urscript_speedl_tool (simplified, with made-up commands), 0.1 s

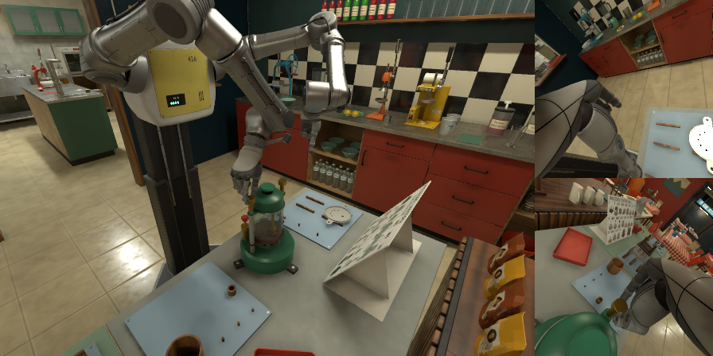R -52 410 627, 0 100 0, -45 0 -89, 11, tips 15 32 134, 17 69 135, 7 48 67, -11 46 60. L 169 357 921, 0 100 0, -3 0 -100, 73, tips 9 10 133, 16 -112 134, 7 -47 80, -11 -43 71. Base. Camera 700, 0 48 88, 100 0 0

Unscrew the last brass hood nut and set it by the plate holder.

right: speedl(in_tool([0.000, 0.000, 0.000, 0.00, 0.00, 0.00]), a=5)
right: rq_move(255)
right: set_thumb([-0.010, -0.026, 0.010])
right: set_index([-0.003, 0.023, 0.006])
right: set_middle([0.000, 0.000, 0.000])
right: set_ring([0.000, 0.000, 0.000])
left: speedl(in_tool([0.000, 0.000, 0.000, 0.00, 0.00, 0.00]), a=5)
left: rq_move(76)
left: set_thumb([0.000, 0.000, 0.000])
left: set_index([0.000, 0.000, 0.000])
left: set_middle([0.000, 0.000, 0.000])
left: set_ring([0.000, 0.000, 0.000])
set_base([0.000, 0.000, 0.00])
